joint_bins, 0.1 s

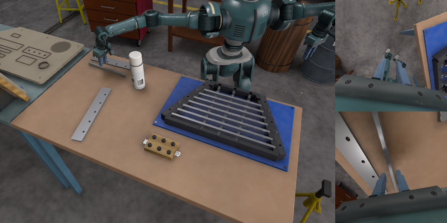R joints 102 120 -96 51 -107 83 -121, -16 -828 63, -12 -16 -98, 80 -60 0, 28. L joints 123 65 -101 129 112 -96 86, 325 246 209, 0 0 -100, 38 -92 0, 28. Torso joints 468. Base. Camera 1193 -654 936, -65 12 -75, 18 98 0

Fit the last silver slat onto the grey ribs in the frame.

132 127 119 123 130 122 126 64 128 128 128 128 128 128 128 65 128 128 128 128
